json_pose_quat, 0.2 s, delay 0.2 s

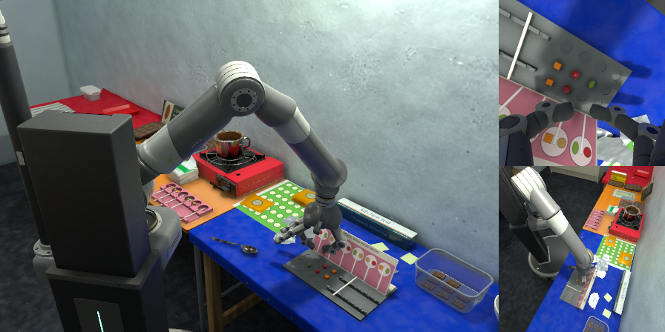R 289 -489 67, 1 4 -100, 21 98 4, 21, tips 0 -23 158, 30 125 157, 0 21 160, -30 125 157. Base. Camera -798 -481 917, 87 17 -46, 18 -98 -1
{"arm": {"position": [0.289, -0.489, 0.067], "rotation": [0.003, 0.106, 0.994, 0.022], "gripper": 0.021, "thumb": [0.000, -0.023, 0.158], "index": [0.030, 0.125, 0.157], "middle": [0.000, 0.021, 0.160], "ring": [-0.030, 0.125, 0.157]}, "base": [0.000, 0.000, 0.000]}

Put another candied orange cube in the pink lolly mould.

{"arm": {"position": [0.257, -0.541, 0.037], "rotation": [0.002, 0.102, 0.995, 0.018], "thumb": [0.000, -0.024, 0.158], "index": [0.030, 0.126, 0.157]}}
